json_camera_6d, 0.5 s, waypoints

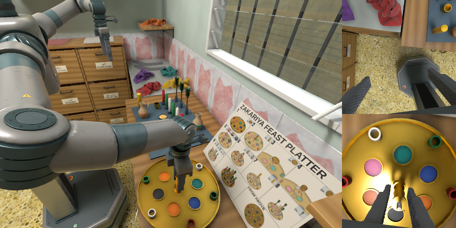R 29 259 640, 0 82 57, 24 55 -80, 37. L -399 -366 1063, 0 82 57, 51 49 -70, 128. Base. Camera 633, 0 -82 -57
{"right": {"position": [0.029, 0.259, 0.640], "rotation": [0.970, -0.137, 0.200, 0.242, 0.554, -0.797], "gripper": 0.037}, "left": {"position": [-0.399, -0.366, 1.063], "rotation": [0.858, -0.294, 0.422, 0.514, 0.492, -0.703], "gripper": 0.128}, "base": [0.000, 0.000, 0.000]}

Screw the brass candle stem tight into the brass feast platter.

{"right": {"position": [0.029, 0.260, 0.641], "rotation": [1.000, -0.015, 0.027, 0.031, 0.570, -0.821], "gripper": 0.017}, "left": {"position": [-0.399, -0.366, 1.063], "rotation": [0.858, -0.295, 0.421, 0.514, 0.492, -0.703], "gripper": 0.128}, "base": [0.000, 0.000, 0.000]}
